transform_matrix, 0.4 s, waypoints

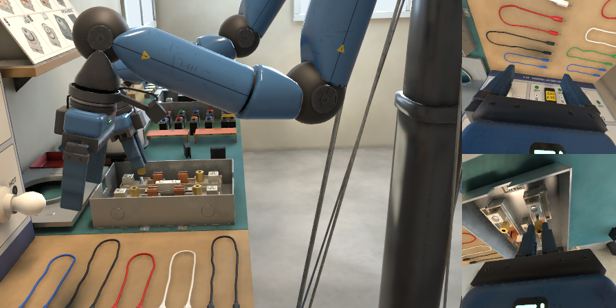R 522 -74 95, -26 2 -97, -8 -100 0, 16. L 526 306 202, 24 5 -97, -1 100 5, 94. Base. Camera 303 926 475, 0 -94 -35, -100 1 -3
right matrix: 0.963 -0.076 -0.257 0.522 -0.074 -0.997 0.016 -0.074 -0.258 0.004 -0.966 0.095; gripper: 0.016
left matrix: -0.971 -0.007 0.240 0.526 0.005 0.999 0.049 0.306 -0.240 0.049 -0.969 0.202; gripper: 0.094
base: 0.000 0.000 0.000

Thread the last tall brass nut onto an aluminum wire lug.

right matrix: 0.964 -0.079 -0.256 0.523 -0.077 -0.997 0.017 -0.074 -0.256 0.003 -0.967 0.093; gripper: 0.000
left matrix: -0.971 -0.007 0.241 0.526 0.005 0.999 0.049 0.305 -0.241 0.049 -0.969 0.203
